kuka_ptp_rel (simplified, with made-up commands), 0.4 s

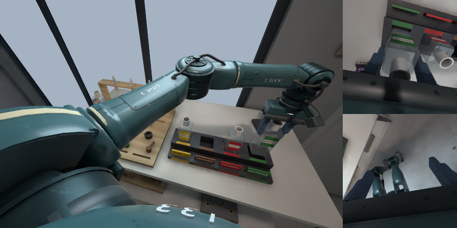R joints 141 74 -111 114 -66 110 -118, 339 -352 1151, 0 0 -100, -34 -94 0, 110. L joints 94 -1 -96 50 -83 89 -105, 562 -17 978, 0 1 -100, -40 92 1, 55. Torso joints 397. Base. Head 39 40. Camera 95 53 1334, 59 48 -65, 64 -77 0

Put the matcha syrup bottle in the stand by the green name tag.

R: PTP_REL {A1 0.02, A2 0.07, A3 0.00, A4 -0.01, A5 -0.02, A6 0.03, A7 -0.06}
L: PTP_REL {A1 -0.46, A2 -0.13, A3 -0.23, A4 0.13, A5 -0.23, A6 -0.47, A7 0.25}
L: GRIP(45.6)
